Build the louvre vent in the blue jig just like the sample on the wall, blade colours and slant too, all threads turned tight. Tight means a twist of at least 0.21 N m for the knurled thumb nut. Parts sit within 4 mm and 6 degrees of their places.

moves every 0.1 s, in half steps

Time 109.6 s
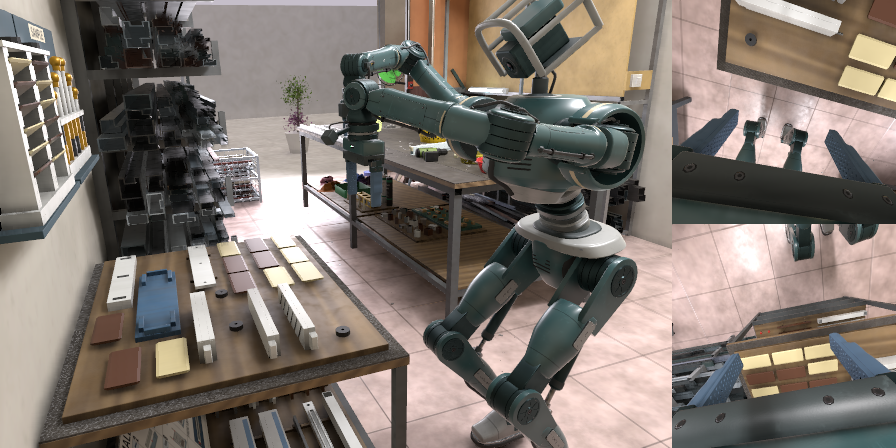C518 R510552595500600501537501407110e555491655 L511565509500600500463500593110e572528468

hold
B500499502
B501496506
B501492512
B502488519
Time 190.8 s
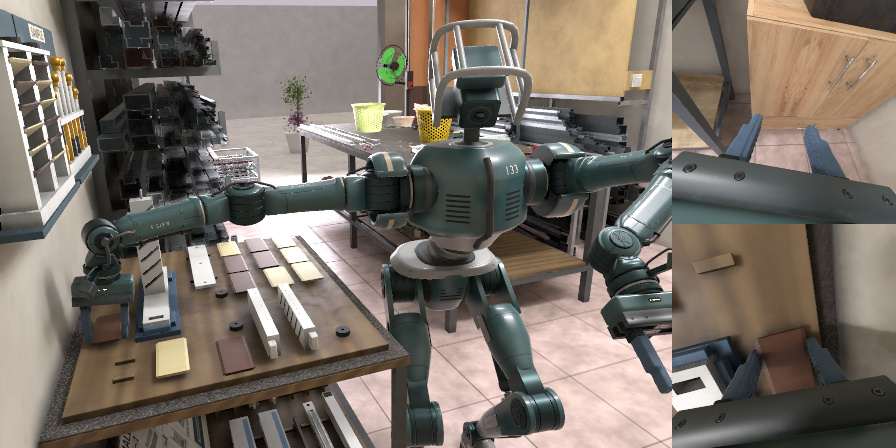C518 R375627475489599497407489466057e445568516 L611600387510556418401500488054e660543477

R508482503
R521464505
R542448508
R560444509e496522580
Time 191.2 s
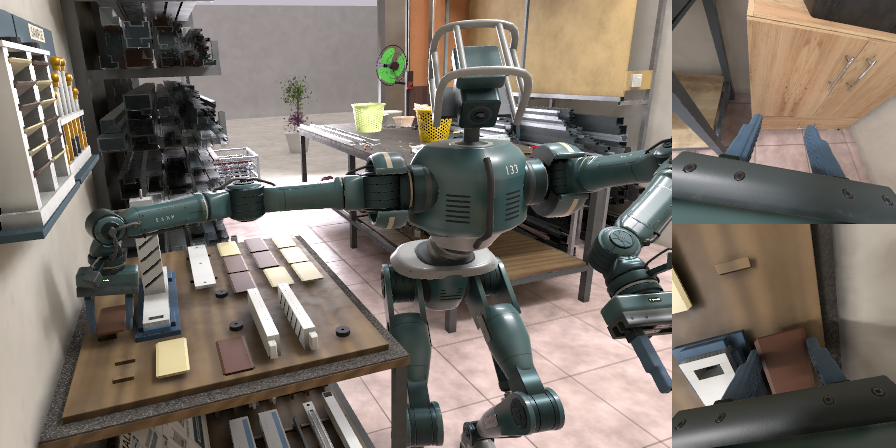C518 R380621476489599497407489466057e443568525 L610600387510556417401500488054e659543477

R580442510e497530577
R600446509
R615448509
R623450508
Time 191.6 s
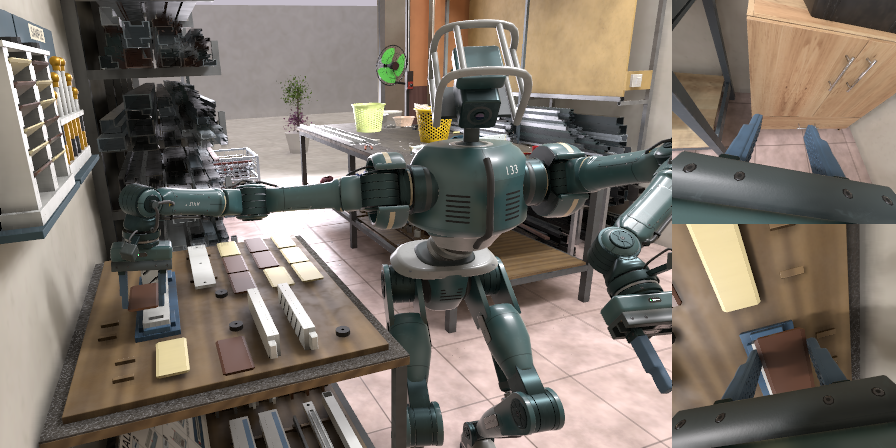C518 R399609478488599497407488466057e444573541 L611600387510556418401500488054e659543477

R626454506e508486551
R628456503e504460544
R630462501e505448536 Le500504500
R633468499e507446523
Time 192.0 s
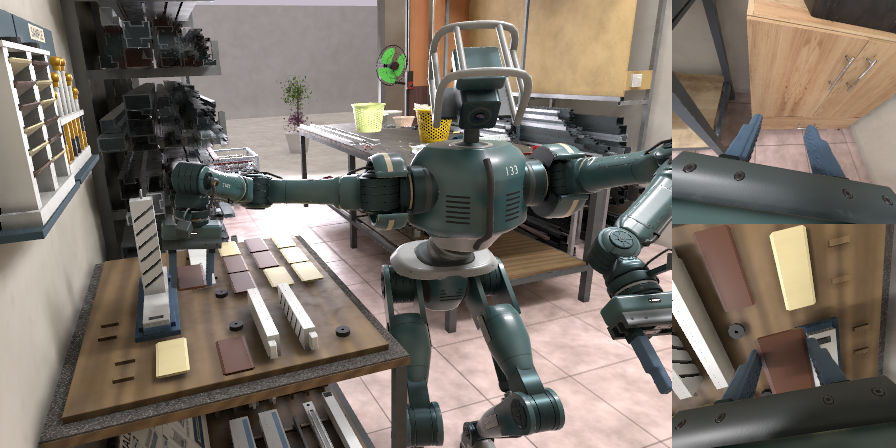C518 R425600479488599497407487467057e445568551 L611600387510556418401500488054e660544477

R635472494e506442513
R636482490e504444497
R635496484e501452480
R636510478
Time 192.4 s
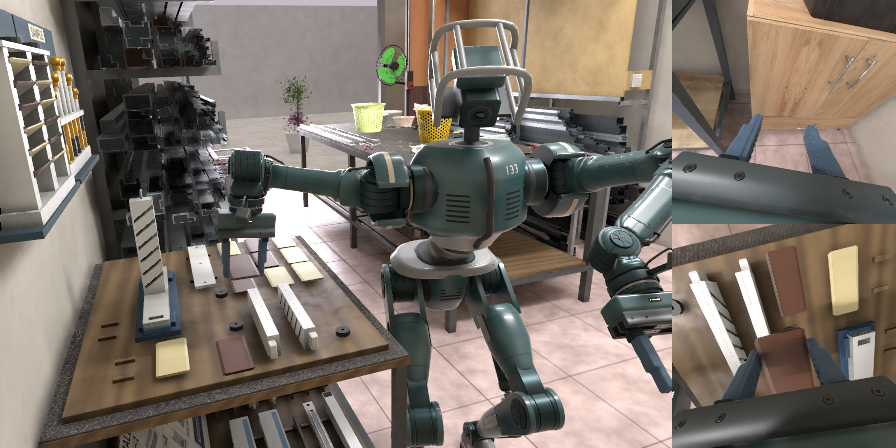C518 R452596477488599496407487467057e446557552 L611600387510556417401500488054e660544477

R629530469
R615550461
R591560462
R560552469
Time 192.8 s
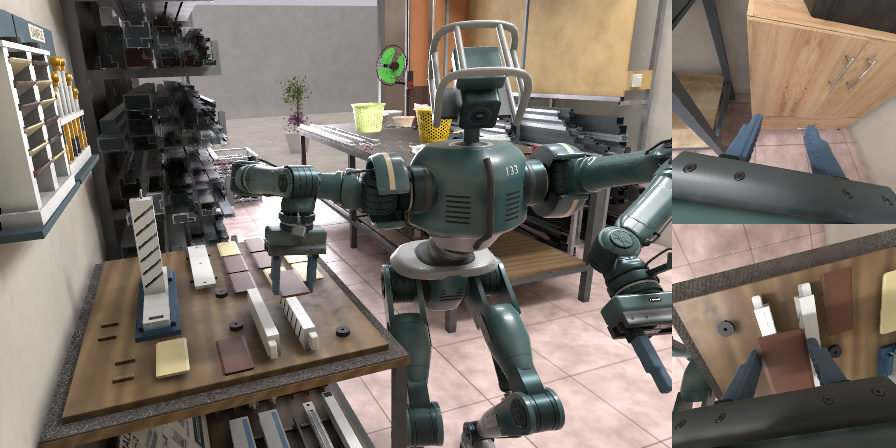C518 R475604471489599496407488466057e444559537 L611600387510556418401500488054e660544477

R531534479
R513516490
hold
hold
hold
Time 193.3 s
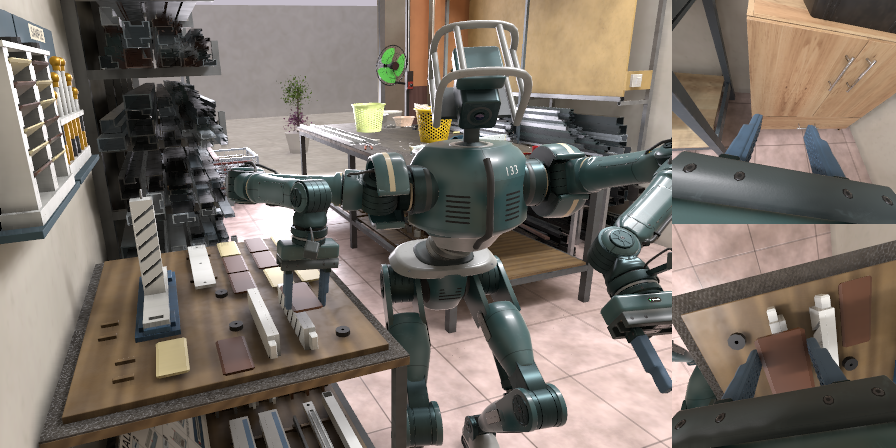C518 R479609468490599497406489466057e443560532 L610600387510556417401500488054e660544477

B500501496
B499502485
B498504469
B497506454
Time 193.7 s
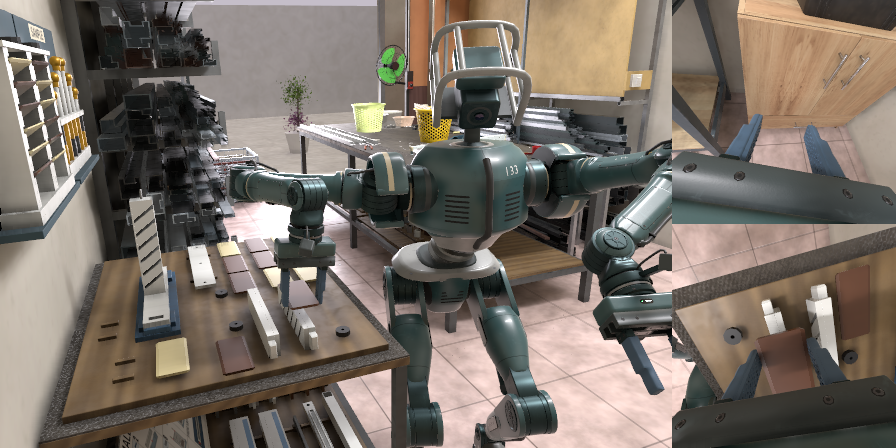C518 R477609472489599497405489470057e444560538 L604600386506556417400500492054e657544474

B496508441
B495510432
B495511427
B495511426
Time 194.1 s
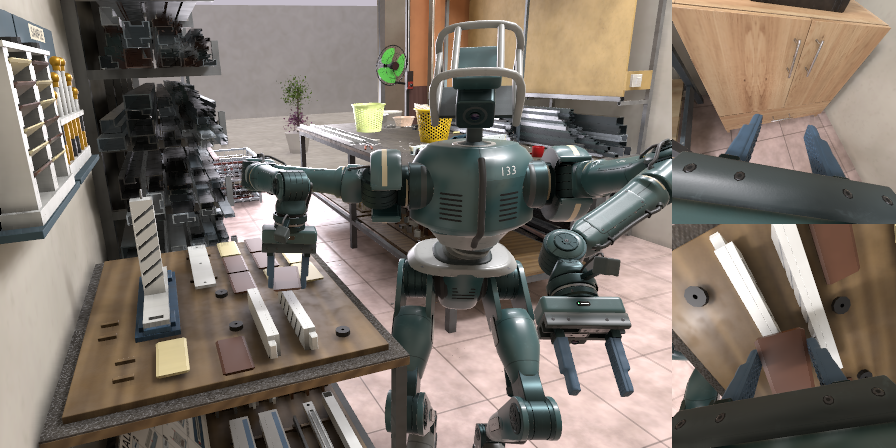C518 R467609495489599499401489488057e447560565 L577600386491556417401500511054e645544462

B496510430
B496508437
R500500500502500500500 B497507448
B498505462
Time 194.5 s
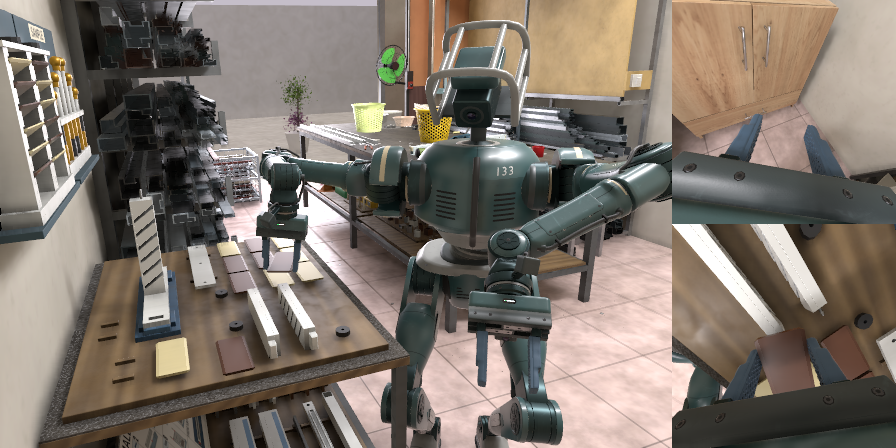C518 R462609518489599501401489507057e455560591 L550600391476556421404500529054e631544453

B499503479
B499501490
B500500487
B500500472
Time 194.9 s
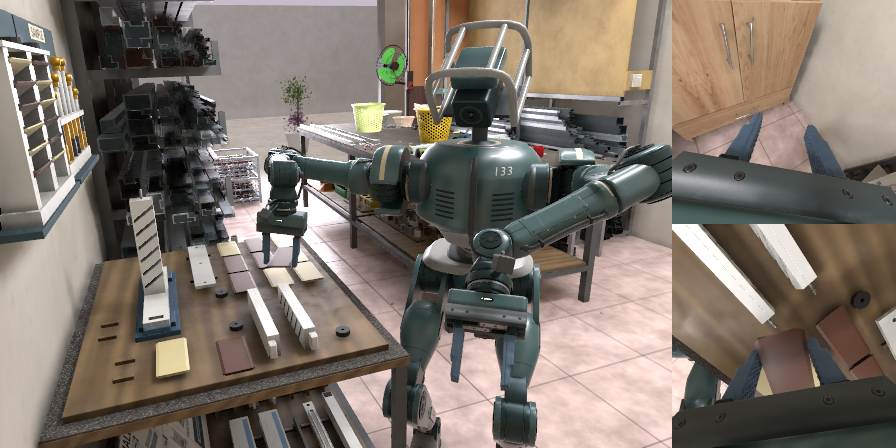C518 R461609524489599502401489512057e458561597 L542600393472556422406500534054e626544451

B500500455
B500500442
B500499433
B500499428
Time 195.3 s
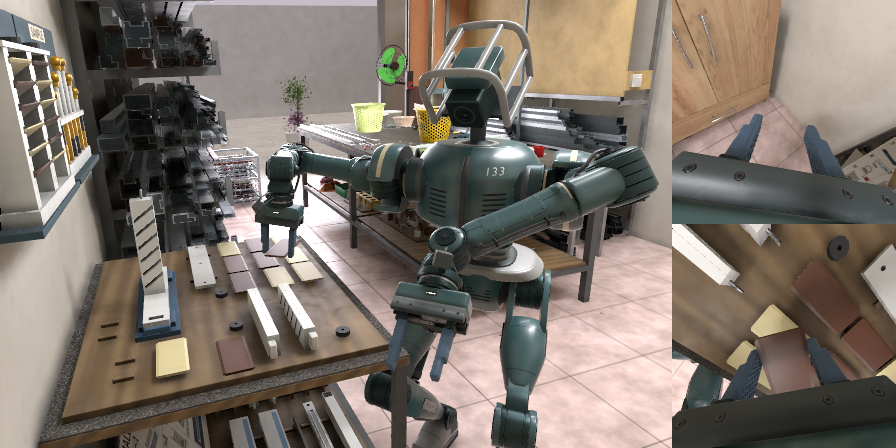C518 R458609544490599504404489527057e466561617 L517600401460556427412500548054e610544446

B500500427
B500500431
B500500437
B500500448
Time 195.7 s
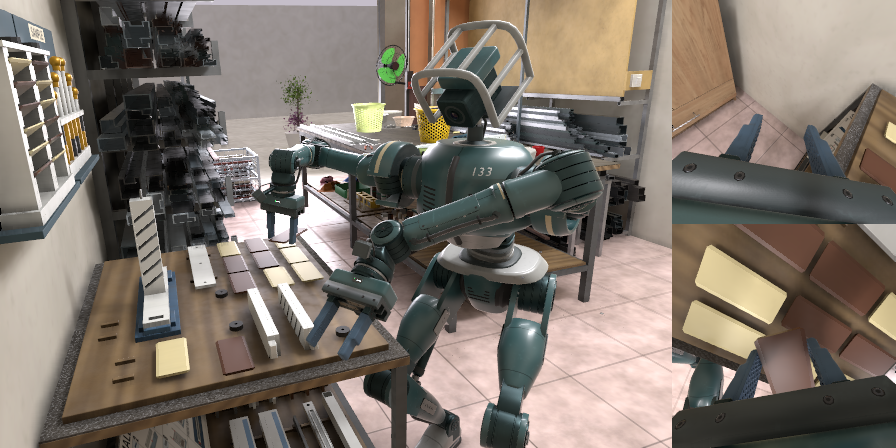C518 R458609570491599506412489546057e480560639 L488600418446556437424500565054e587544444

B500500462
B500500479
B500500490
B502499487
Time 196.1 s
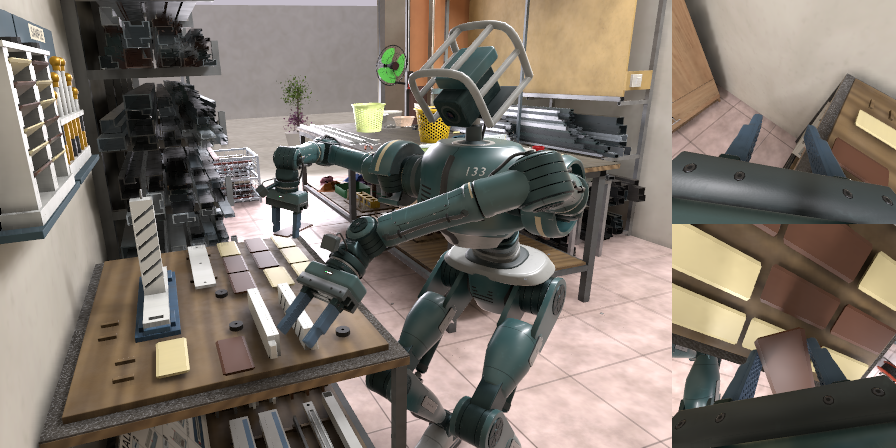C518 R459609579491599506415489552057e487560647 L477600426442556441429500570054e578544444

B504499472
B507498455
B509497443
B511497433
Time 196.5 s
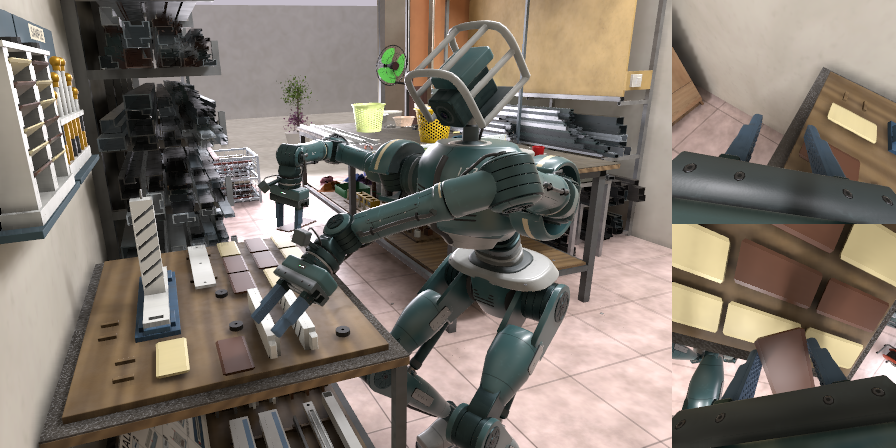C518 R460609592492599507422489562057e496561657 L461600438435556448437500578054e563544444

B511497428
B511497426
B511496430
B510497436
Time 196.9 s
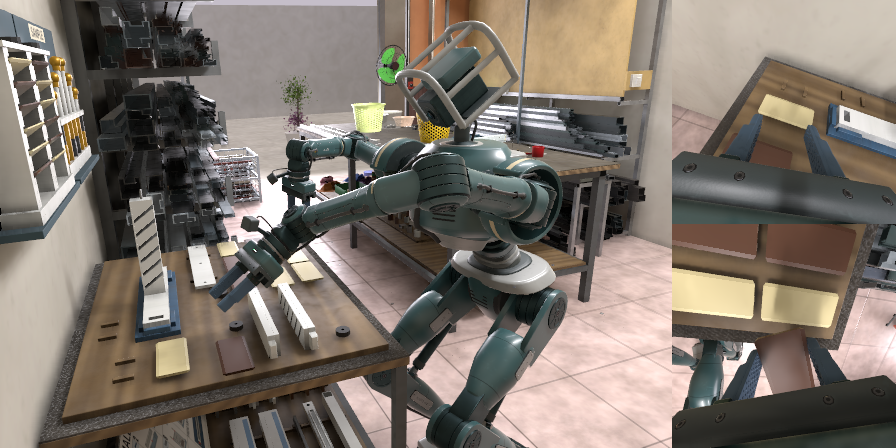C518 R466609615494599509436489576057e514560671 L435600464426556463455500589054e536544449

B508497447
B506498461
B503499477
hold
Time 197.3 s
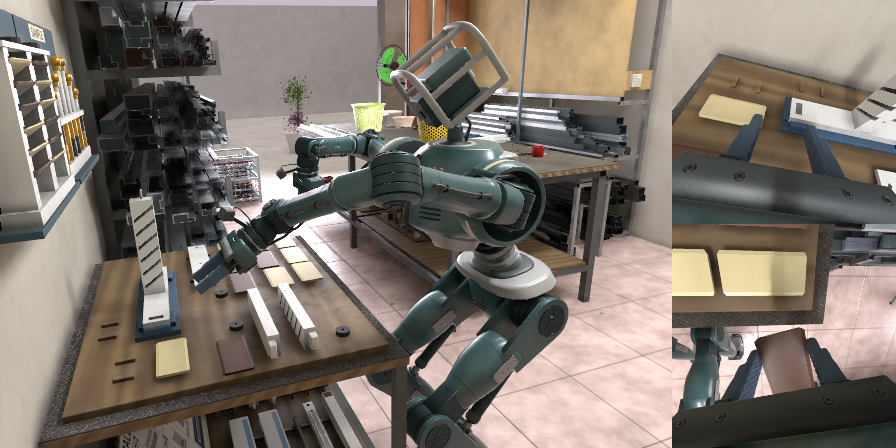C518 R472609628495599509446489584057e526560677 L423600482422556472466500594054e521544454

hold
hold
hold
hold
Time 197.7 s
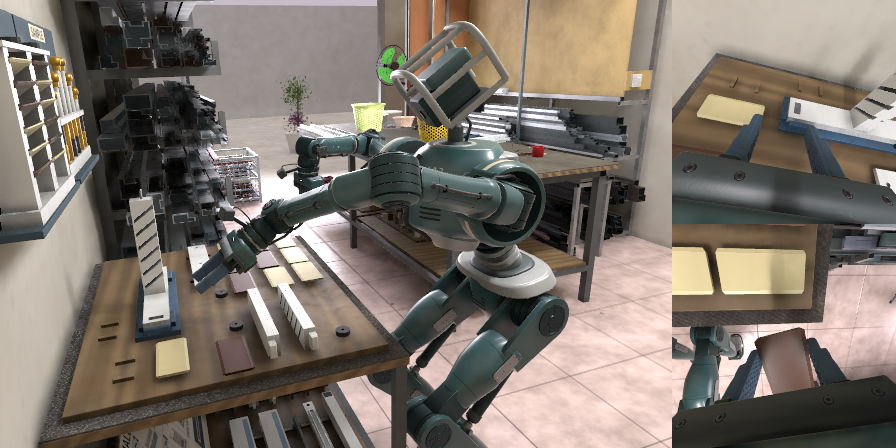C518 R472609628495599509446489584057e526561677 L423600482422556472466500594054e521544454

R501498478500492500500 L495492479
R503496449500484498500 L489480453
R505496410500472498500 L482466418
R507496382499462496500 L479456400
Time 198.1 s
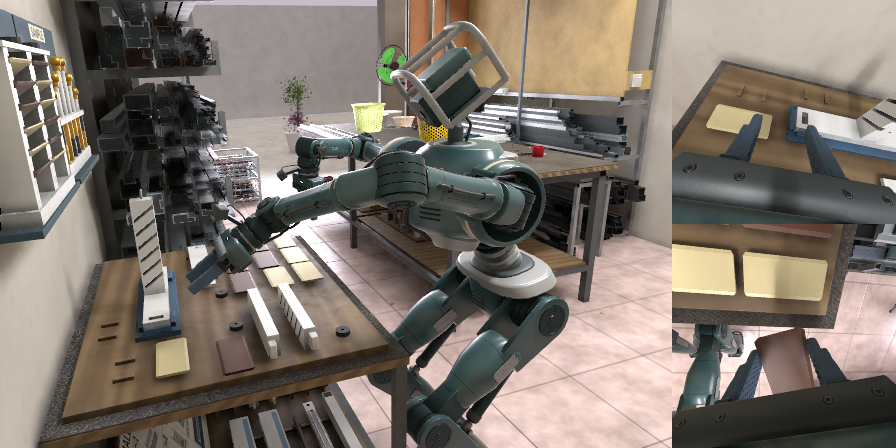C518 R473608618495599509437490577057e517564675 L421596473422556472466500594054e524543451

R508498365497458496500 L480460408
R508502361497458496500 L487472437
R510506361497456496500e378532401 L493486469
R511506359497456496500e391500393
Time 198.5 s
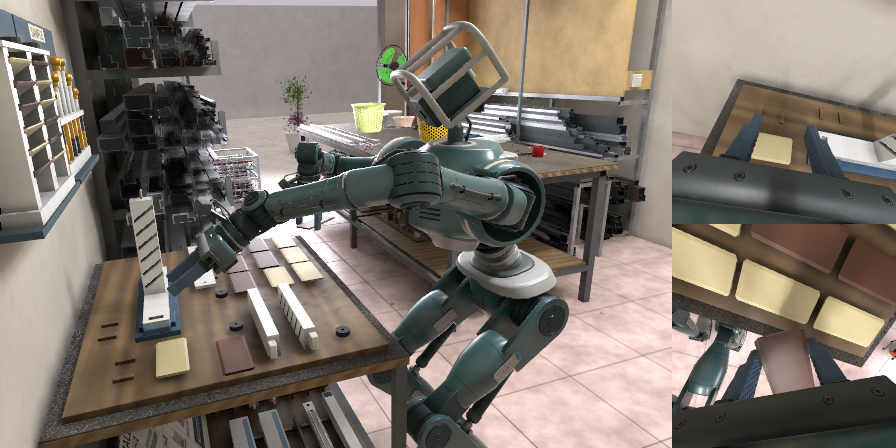C518 R474608590495600506416493554057e490575657 L418590459422556472466500594054e528542446

R512508361497456496500e407472392 L500500498
R512512361497456496500e420462382
R512514363497458496500e432462381
R514516360497458496500e445478375
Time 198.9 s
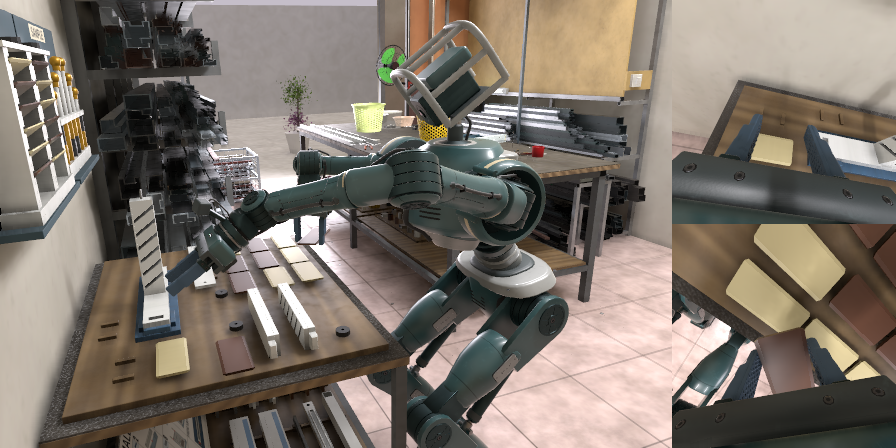C518 R477611561496600504404495526057e473569633 L418590459422556472466500594054e528542446

R516520362497458496500
R516522362495458497500
R516526362495458497500
R516526362495458497500
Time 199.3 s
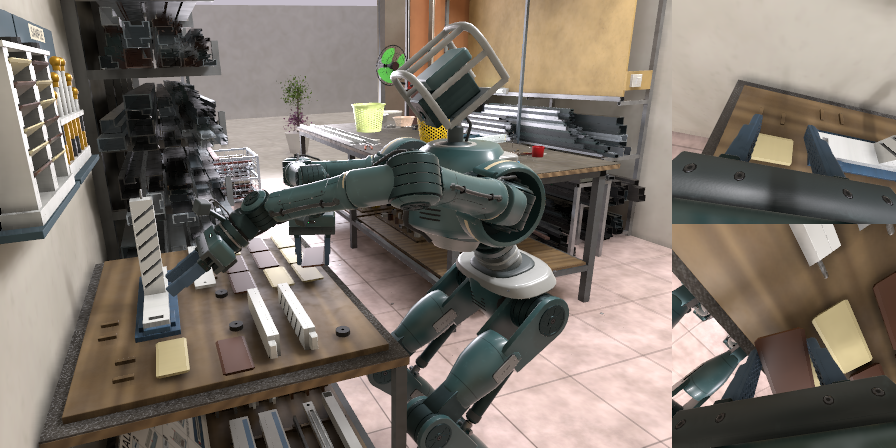C518 R481615533498600502400498496057e467569605 L418590459422556472466500594054e528542446

R516528364497458496500
R515530370497460496500
R510542404496470499500
R505552441496482499500
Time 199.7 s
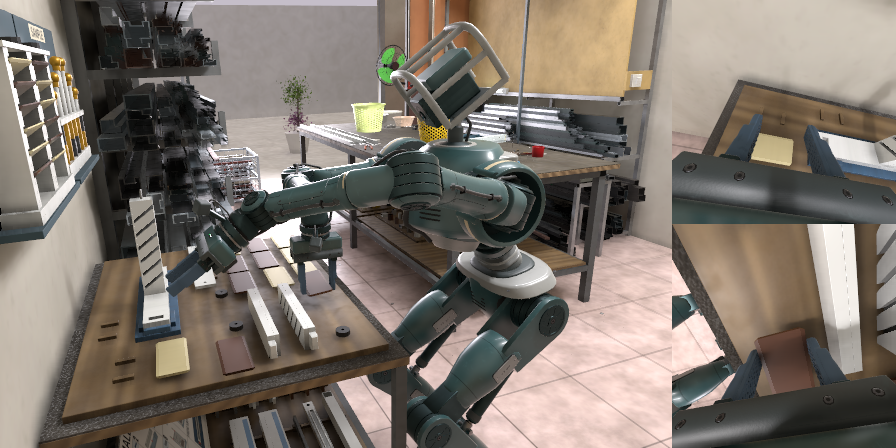C518 R484622508499600501405499470057e470572581 L418590459422556472466500594054e528542446

R500544476
R499528492
R498512500
hold
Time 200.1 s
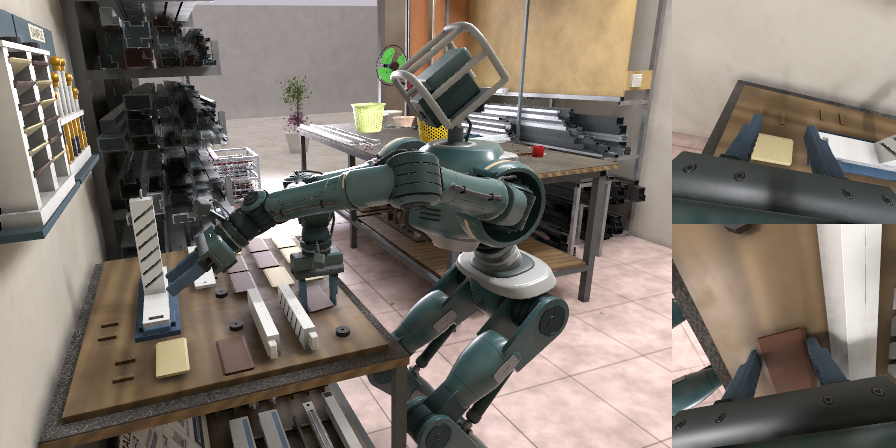C518 R484628505500600499406500467057e471575579 L418590459422556472466500594054e528542446

hold
hold
R500500500500498500517 L495492481
L489480455
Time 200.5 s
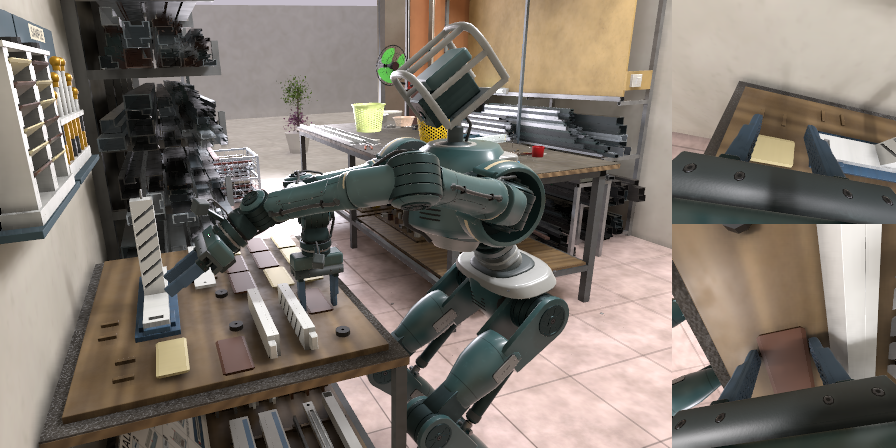C518 R484628505500600499406500466066e470575579 L417589456422556472466500594054e528542446

R500498498500500500500 L482466420
R500494500 L477456400
R500478500 L480460408
R500456498500500500471 L487472437
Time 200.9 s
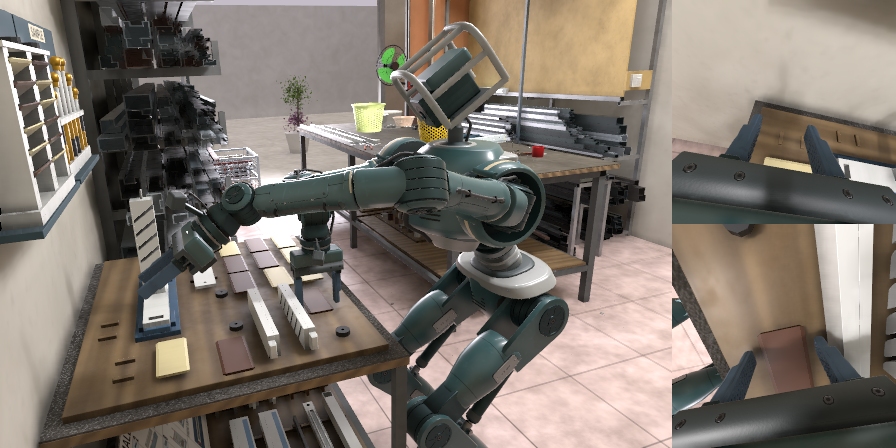C518 R484625505500600499406500466074e470575579 L413581438422556472466499594054e530543443

R500424488 L493486469
R496406474
R471416452
R442446436 L500500500
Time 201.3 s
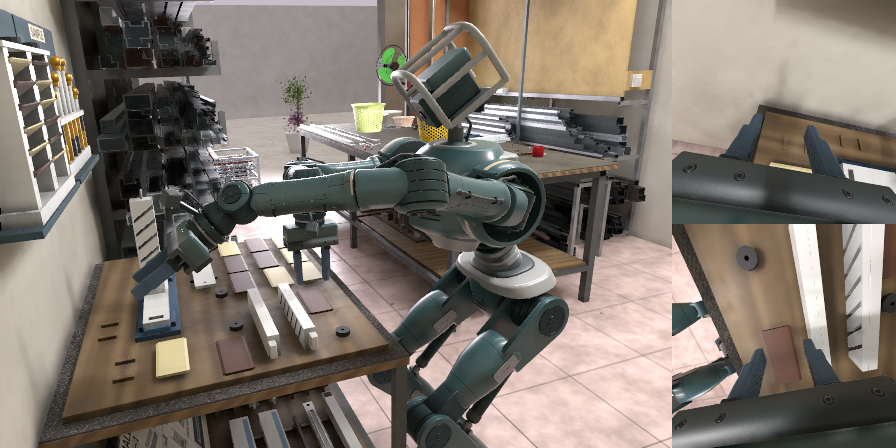C518 R480608497500600499406500466045e472565573 L413580436422556472466499594054e530544443

R437478443
R452498461
R473504482
R489504494
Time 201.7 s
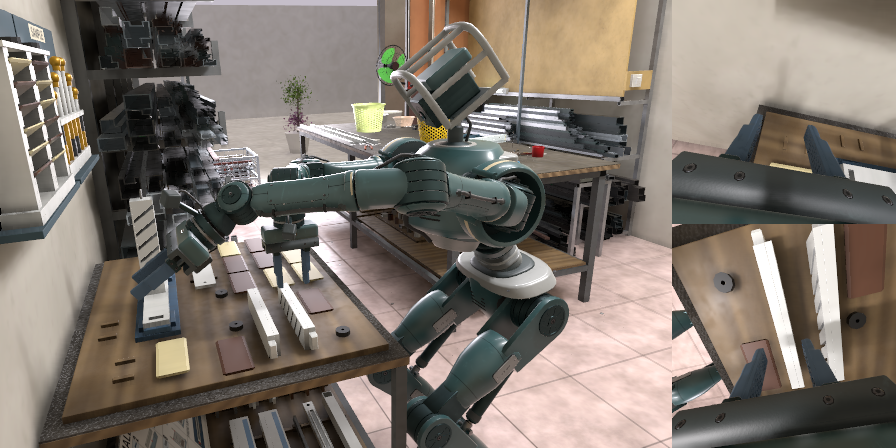C518 R472607490500600500406500466045e476563565 L413580436422556472466500594054e530544443

hold
hold
R498522502
R496544503
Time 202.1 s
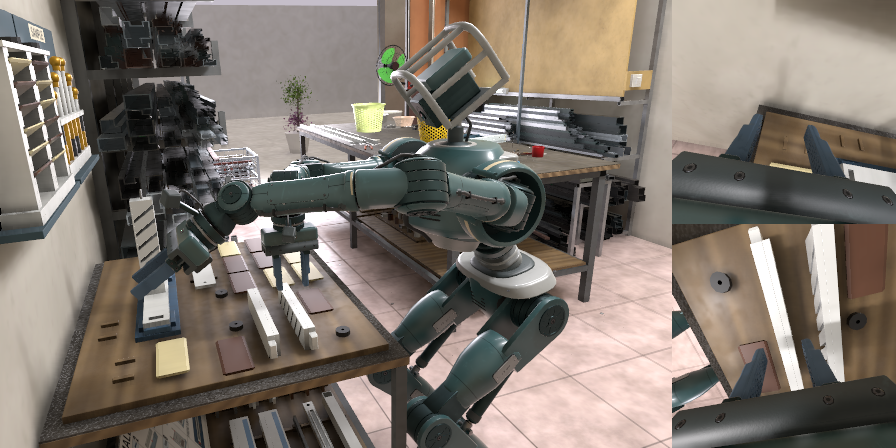C518 R471610490500600499406499466045e476563565 L413580436422556472466500594054e530544443

R496564503
R498568500
R498560500502500502500
R498544500
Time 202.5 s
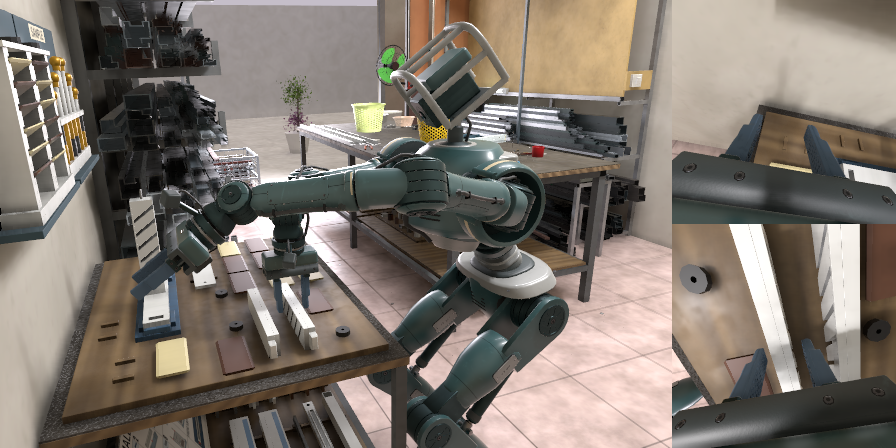C518 R471623491499600500406499466045e476570566 L413580436422556472466500594054e530544443

R500524500500500500500
R500508500
hold
R500500500500500500465
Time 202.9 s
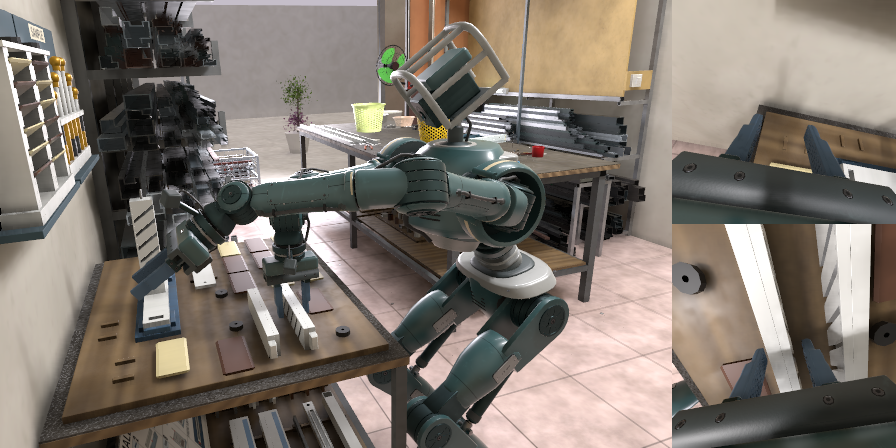C518 R471625491499600500406499466045e476572566 L413580436422556472466500594054e530544443

R500500500
hold
hold
hold
